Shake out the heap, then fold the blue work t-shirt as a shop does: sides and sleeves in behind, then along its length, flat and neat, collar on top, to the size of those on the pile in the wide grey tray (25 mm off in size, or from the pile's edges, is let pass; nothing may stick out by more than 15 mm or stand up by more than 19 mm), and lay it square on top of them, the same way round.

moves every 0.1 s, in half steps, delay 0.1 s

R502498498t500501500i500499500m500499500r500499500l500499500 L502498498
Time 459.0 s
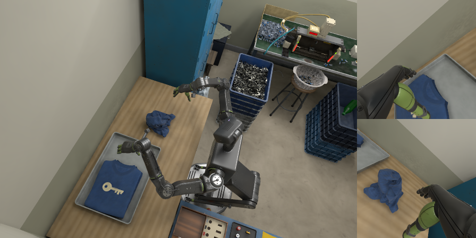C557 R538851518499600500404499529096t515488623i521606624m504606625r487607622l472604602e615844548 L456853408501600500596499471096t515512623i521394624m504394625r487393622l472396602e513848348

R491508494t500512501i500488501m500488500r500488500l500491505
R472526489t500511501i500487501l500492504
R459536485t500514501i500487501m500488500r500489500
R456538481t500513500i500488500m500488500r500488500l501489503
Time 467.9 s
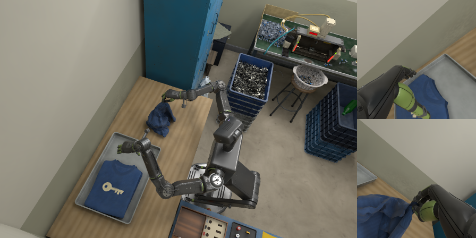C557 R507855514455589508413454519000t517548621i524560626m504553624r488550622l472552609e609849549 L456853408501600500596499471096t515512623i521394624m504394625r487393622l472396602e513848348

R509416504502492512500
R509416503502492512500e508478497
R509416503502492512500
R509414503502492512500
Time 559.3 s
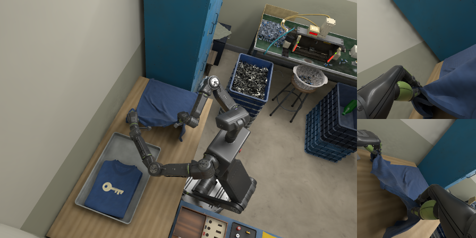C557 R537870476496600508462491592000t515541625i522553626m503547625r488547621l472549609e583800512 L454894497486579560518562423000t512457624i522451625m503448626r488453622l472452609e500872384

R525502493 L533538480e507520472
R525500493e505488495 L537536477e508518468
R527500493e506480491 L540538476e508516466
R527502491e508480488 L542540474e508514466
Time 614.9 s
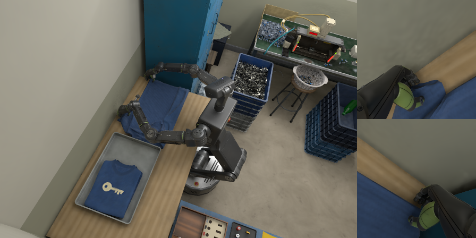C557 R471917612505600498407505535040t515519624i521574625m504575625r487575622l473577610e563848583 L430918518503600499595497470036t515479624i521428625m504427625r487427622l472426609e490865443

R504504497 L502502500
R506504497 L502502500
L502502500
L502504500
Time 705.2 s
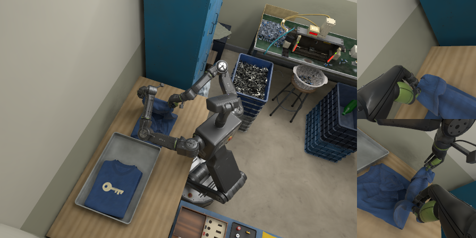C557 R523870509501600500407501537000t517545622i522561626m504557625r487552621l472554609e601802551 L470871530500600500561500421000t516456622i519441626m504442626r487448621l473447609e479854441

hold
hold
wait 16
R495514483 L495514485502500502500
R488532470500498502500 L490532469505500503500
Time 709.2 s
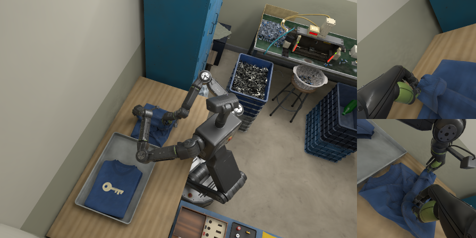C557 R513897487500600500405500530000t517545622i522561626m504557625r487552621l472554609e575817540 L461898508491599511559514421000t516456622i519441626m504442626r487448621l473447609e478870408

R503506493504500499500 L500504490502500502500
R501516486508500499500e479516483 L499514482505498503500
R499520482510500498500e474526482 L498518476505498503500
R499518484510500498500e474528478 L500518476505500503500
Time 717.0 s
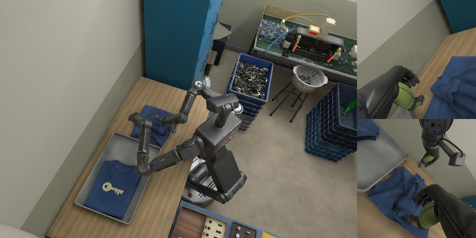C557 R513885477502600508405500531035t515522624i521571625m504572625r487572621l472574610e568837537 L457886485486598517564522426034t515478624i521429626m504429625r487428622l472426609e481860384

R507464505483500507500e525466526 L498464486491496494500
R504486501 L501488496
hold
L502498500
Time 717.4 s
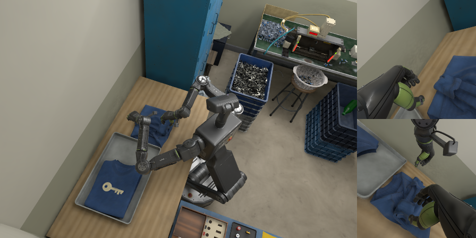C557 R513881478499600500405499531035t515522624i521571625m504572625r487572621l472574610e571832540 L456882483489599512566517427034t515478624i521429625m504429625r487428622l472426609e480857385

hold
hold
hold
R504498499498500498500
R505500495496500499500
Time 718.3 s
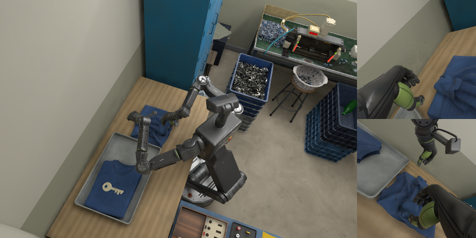C557 R515882473503599489405507531035t515522624i521571625m504572625r487572621l472574610e571833541 L456882483489599513566517427034t515478624i521429626m504429625r487428622l472426609e480857385

R518508464466504490500e508510511
R521506460461504489500e510508512
R524502453455506486500e510508510
R525496447450510483500e510512512
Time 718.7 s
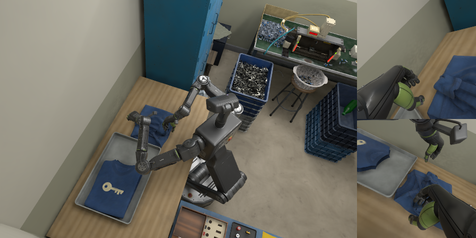C557 R519884464511591461408524530035t515522624i521571625m504572625r487572621l472574610e574835544 L456882483489599512566517427034t515478624i521429626m504429625r487428622l472426609e480857385

R525488445444512482500e513516514
R526478442439516478500e515514516
R525468445435520475500e517516517
R519456450430522474500e520522519
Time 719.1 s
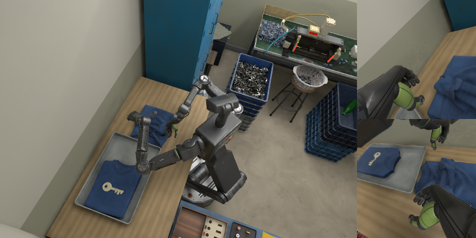C557 R525878450518563424418552523035t515522624i521571625m504572625r487572621l472574610e577838547 L456882483489599512566517427034t515478624i521429626m504429625r487428622l472426609e480857385

R513442457426526471500e522520518 Le500494498
R504430465423530465500e522518518 Le500500498
R494422479420532462500e522520518
R481414495416536460500e526524520
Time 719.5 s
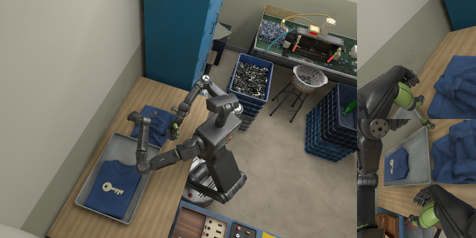C557 R525862441507507400438579501035t515522624i521571625m504572625r487572621l472574610e582842552 L456882483489599513566517427034t515478624i521429626m504429625r487428622l472426609e480857385

R469414518415540456500e526526520 Le502504498
R458416540413542455500e528526517
R447424564408546453500e530524519
R437432589406550452500
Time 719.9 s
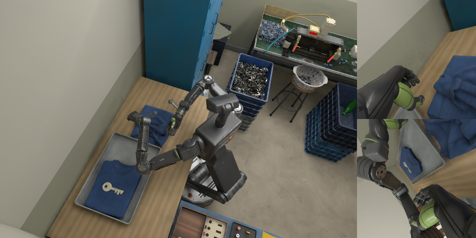C557 R513841450468449420462584462035t515522624i521571625m504572625r487572621l472574610e588846556 L456882483489599513566517427034t515478624i521429626m504429625r487428622l472426609e480857385

R427452617403552446500
R422472640405554444500
R423490648411550447500e522516510
R430504643418546452500e513516504
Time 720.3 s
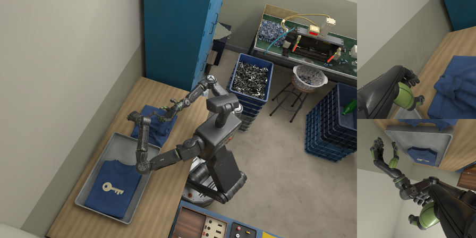C557 R494834481423438485469556423035t515522624i521571625m504572625r487572621l472574610e594849559 L456882483489599513566517427034t515478624i521429626m504429625r487428622l472426609e480858385

R440514633425542455500e509506504
R452522627427538456500e507502503
R461528621425536459500
R472534615426536462500
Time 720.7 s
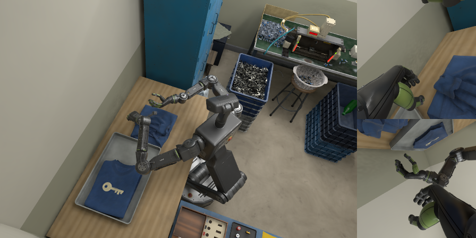C557 R481841511410474536458521412035t515522624i521571625m504572625r487572621l472574610e596850560 L456882483489599513566517427034t515478624i521429626m504429625r487428622l472426609e480857385

R484542604430536464500
R495546594430536464500e502498502
R504546579431532466500
R512548567434530469500
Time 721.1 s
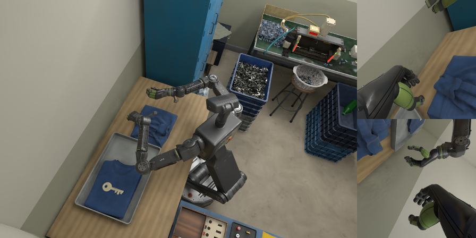C557 R479854533423525559437491422035t515522624i521571625m504572625r487572621l472574610e597849561 L456882483489599512566517427034t515478624i521429626m504429625r487428622l472426609e480858385

R516544556436530471500
R520544545438528471500
R524538532440526472500
R527534524443524476500
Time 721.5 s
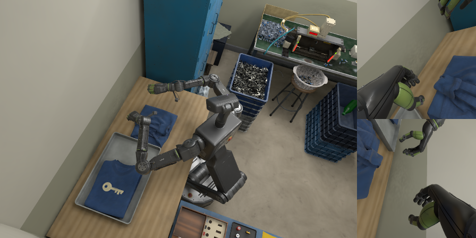C557 R484865543446566552419476446035t515522624i521571625m504572625r487572621l472574610e598848562 L456882483489599513566517427034t515478624i521429626m504429625r487428622l472426609e480858385

R527528513449522477500
R526524510451520478500
R525518504454518480500
R524514500460516481500
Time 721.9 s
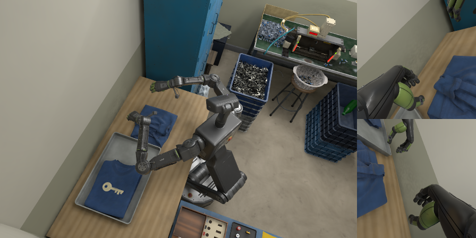C557 R490872544466589529408475469035t515522624i521571625m504572625r487572621l472574610e599849562 L456882483489599513566517427034t515478624i521429626m504429625r487428622l472426609e480858385

R522508496465512484500
R519506494467510488500e502494502
R517504495472510489500
R515500495478508490500
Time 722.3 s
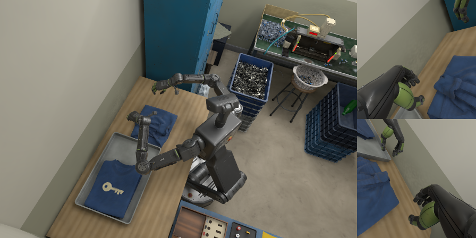C557 R494874543478597508404479483035t515522624i521571625m504572625r487572621l472574610e600848562 L456882483489599513566517427034t515478624i521429626m504429625r487428622l472426609e480857384

R513500494482504491500
R509498496487504494500
R508498497491502497500
R506498499496502499500
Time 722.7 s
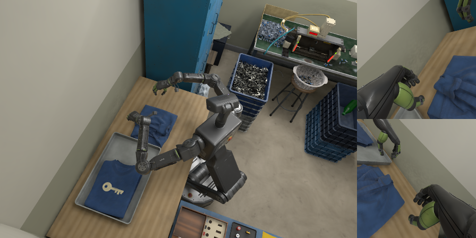C557 R496874541483598498402483487035t515522624i521571625m504572625r487572621l472574610e600849562 L456882483489599512566517427034t515478624i521429626m504429625r487428622l472426609e480858384

hold
R504498499500500500500
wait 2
R499506516500498498500t500497500i500503500m500503500r500503500l500503500 L538500509500492500500t500503500i500497500m500497500r500497500l500497500
R495514531501498496500 L575502521498484498500
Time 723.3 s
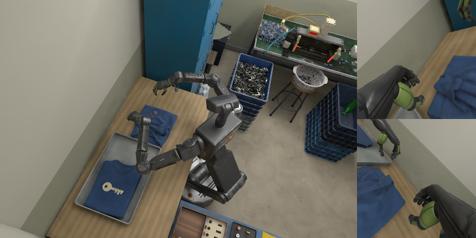C557 R496874541483599498402483488035t515522624i521572625m504572625r487572621l472574610e600849562 L457882483489599512566517427034t515478624i521429626m504429625r487428622l472426609e480858386

R495518538501498494500 L590504528497480496500
R495518538501496494500 L590504528497480496500
R494518536501496494500 L590504526497482496500
R494518534503498495500 L590504525495482497500
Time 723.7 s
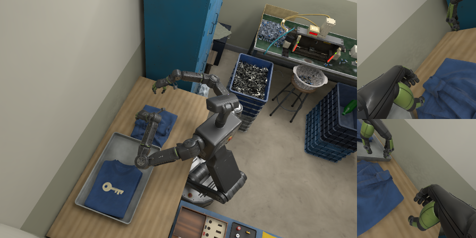C557 R494879549488599498402488485041t515519624i521574625m504575625r487574621l472577610e597850561 L475883489489599509576514437039t515480624i521426626m504426625r487425622l472423609e477864402

R496516535503498495500 L587504523495482497500e500516602
R496516535501496494500 L590504525497482496500e500494602
R494516536501498494500 L590504526497482496500e498460600
R494518534501498496500 L588504529497480494500e493418599
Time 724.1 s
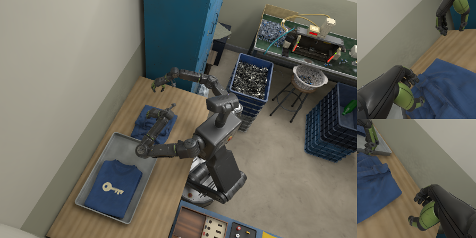C557 R493883557493600499402493483041t515519624i521574625m504575625r487574621l472577610e593850559 L494885494491599506585511448040t515480624i521426626m504426625r487425622l472423609e476863424

R496514525501498496500 L574508538501476494500e503408597
R499512516501498496500 L564514550505472493500e520424600
R500508512 L561514554506470491500e531448596
R501510514502500498500 L562514554508470490500e539462591
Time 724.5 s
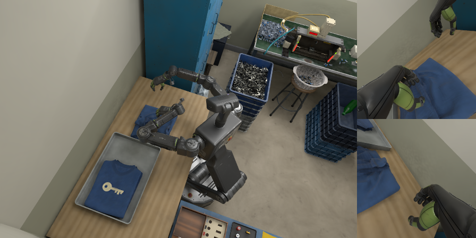C557 R491887562496600499402496481041t515519624i521574625m504575625r487575621l472577610e590850557 L510887504494600506593508465040t515480624i521426626m504426625r487425622l472423609e480847445

R500508512501500496500 L562516554508470490500e546468587
R500508510501498496500 L563516556508470490500e554476584
R498508511502498498500 L561514554508472490500
R498506511502498498500 L558512551507474493500
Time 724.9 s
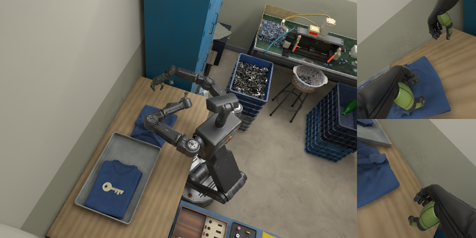C557 R491889566499600500402499480041t515519624i521574625m504575625r487574621l472577610e587850555 L523891516498599511599503487040t515480624i521426626m504426625r487425622l472423609e491842463

R499508504e490500492 L536510530505482495500e538470540
Re495496497
R502496498
hold
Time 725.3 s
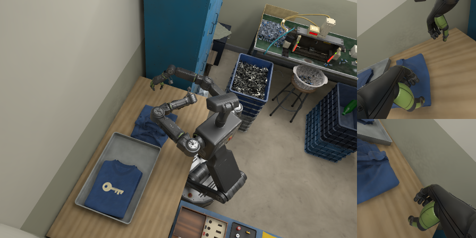C557 R491890567500600500402500480041t515519624i521574625m504575625r487575621l472577610e586850555 L529893522500599514600501498040t515480624i521426626m504426625r487425622l472423609e496838469

L500498498
R502498498
B500498503
B499490513
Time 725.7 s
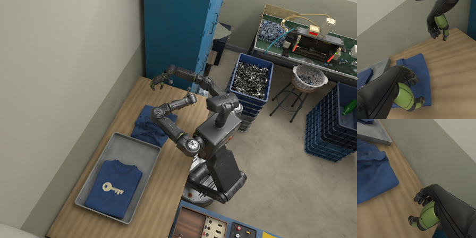C557 R491890567500600500402500480041t515519624i521574625m504575625r487575621l472577610e586850555 L529893522500599514600500498040t515480624i521426626m504426625r487425622l472423609e496839468

B499480528
B498469542
B498461553
B498454563
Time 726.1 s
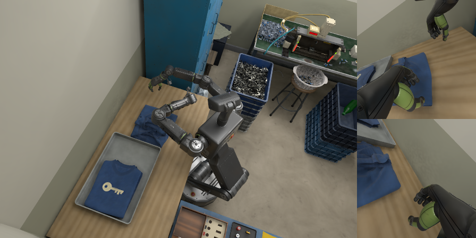C557 R486890562500600500404500471041t515519624i521574625m504575625r487575621l472577610e583850561 L529893521499599514600500507040t515480624i521426626m504426625r487425622l472423609e503839465

B499450569
B499447572
B499447573
B499450569
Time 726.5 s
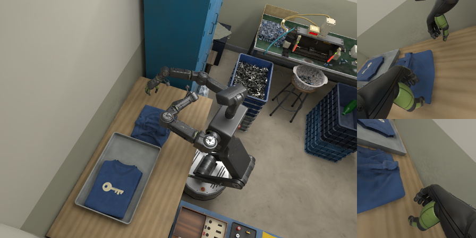C557 R480890552500600500413500451041t515519624i521574625m504575625r487575621l472577610e574850570 L530893521496599513596500528040t515480624i521426626m504426625r487425622l472423609e516839459

B499454564
B499459556
B498468544
B499478530
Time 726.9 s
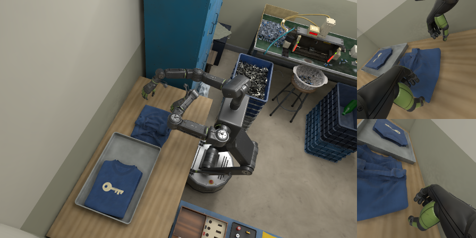C557 R476890543500600500423499436041t515519624i521574625m504575625r487575621l472577610e565850577 L531893521493599512589501545040t515480624i521426626m504426625r487425622l472423609e527839457

B499488516
hold
hold
hold
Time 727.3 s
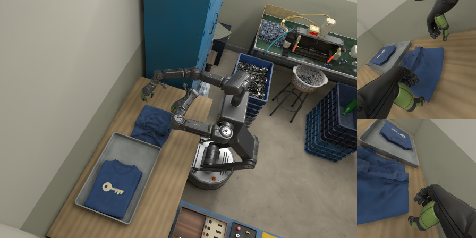C557 R475890540500600500426500433041t515519624i521574625m504575625r487575621l472577610e564850578 L531893521493599512587500549040t515480624i521426626m504426625r487425622l472423609e529839457

hold
hold
hold
hold
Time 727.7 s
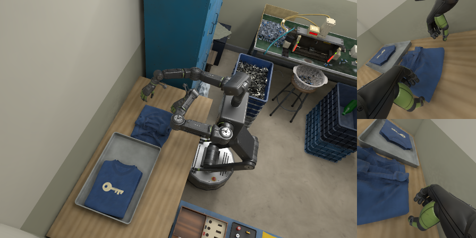C557 R475890540500600500426500433041t515519624i521574625m504575625r487575621l472577610e564850578 L531893521493599512587500549040t515480624i521426626m504426625r487425622l472423609e529839458

hold
R503524495498502502500 L498520500498500500500e504496509
R503550495497502505500 L492544503494500503500e505494517
R504562497495502505500 L489552506492500503500e506506521
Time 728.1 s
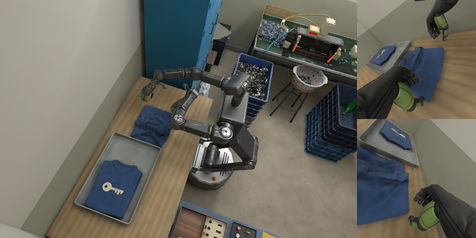C557 R476894539499600499425498434041t515519624i521574625m504575625r487575621l472577610e565854579 L531896521493599511587501549040t515480624i521426626m504426625r487425622l472423609e530838459

R502556498495502507500 L491550506494502503500
R505564495495502505500 L492554503494502503500
R503554493495502505500 L492548501494500503500
R503532495 L496528501
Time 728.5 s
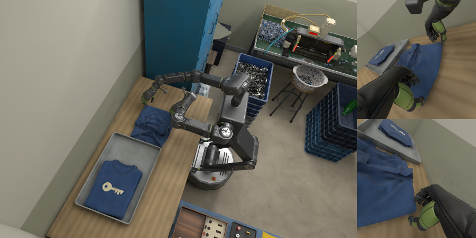C557 R476908539495600495425493435041t515519624i521574625m504575625r487575621l472577610e567862580 L528908522490599506588506548040t515480624i521426626m504426625r487425622l472423609e531843463

R504510497
L502498498
L502498498
hold
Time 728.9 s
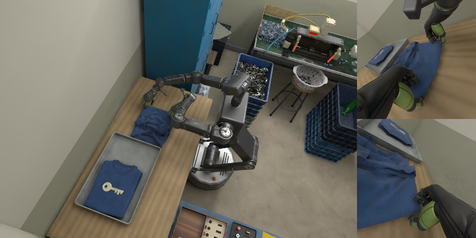C557 R476911539494600494424492435041t515519624i521574625m504575625r487575621l472577610e568863580 L528910522490599505588506548040t515480624i521426626m504426625r487425622l472423609e531844463

hold
R502496498
R501496496
R501496496
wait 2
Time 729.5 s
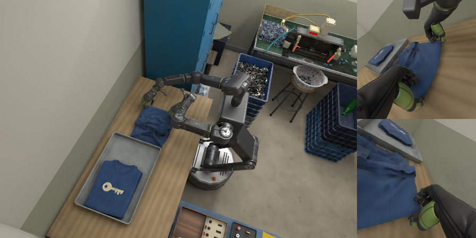C557 R476910538494600494424492435041t515519624i521574625m504575625r487575621l472577610e568863580 L528910522490599505588506548040t515480624i521426626m504426625r487425622l472423609e531844463

hold
R502508502500502502500 L502508500498500502500
R503518504 L502520500
R503524506498500502500 L502526500498500502500
R503522504499500504500 L502524498498500502500
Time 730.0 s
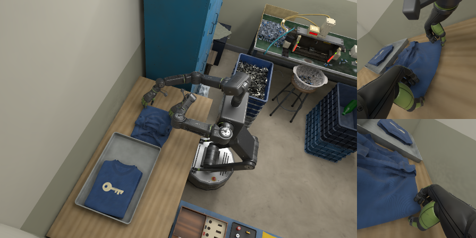C557 R475913539493600494424491436041t515519624i521574625m504575625r487575621l472577610e568865580 L528913522489599504587508548040t515480624i521426626m504426625r487425622l472423609e532846465

R504514501 L502514498
L502502498500500502500
hold
hold
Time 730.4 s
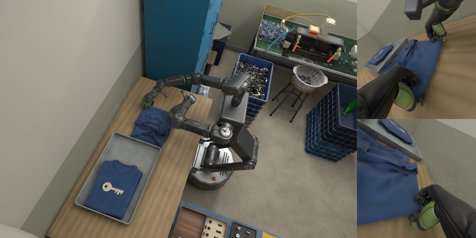C557 R476916540491599494424489436041t515519624i521575625m504575625r487575621l472577610e569866580 L528916522488599503587509548040t515480624i521426626m504426625r487425622l472423609e532848465

hold
hold
R502498498 L500498498
hold
hold
Ri500499501
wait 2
L500500498
R502500498
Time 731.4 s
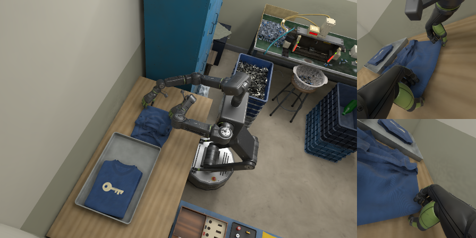C557 R476916540491599494424489436041t515519624i521574626m504575625r487575621l472577610e569866580 L527916522488599503587509548040t515480624i521426626m504426625r487425622l472423609e532848465

R502502498502500498500 L502502498502500498500
R502502498i500500499 L502504498
R502502498502500498500 L500504498502500498500
L500502498
